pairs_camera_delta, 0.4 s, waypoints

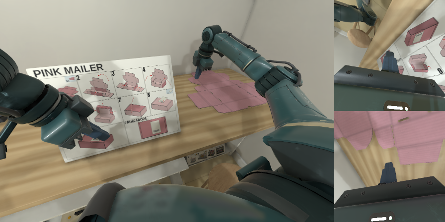R 171 -197 631, -6 57 82, 30 79 -53, 0. L -167 64 291, 28 53 80, -64 -51 57, 0. Base. Head -25 42. Camera 1183, 0 -74 -67

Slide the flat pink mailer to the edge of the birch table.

R: position x=-22 y=+47 z=+40 rotation rx=+0.0 ry=+0.0 rz=+0.0 grip=+1 | L: position x=+0 y=+0 z=+0 grip=+1
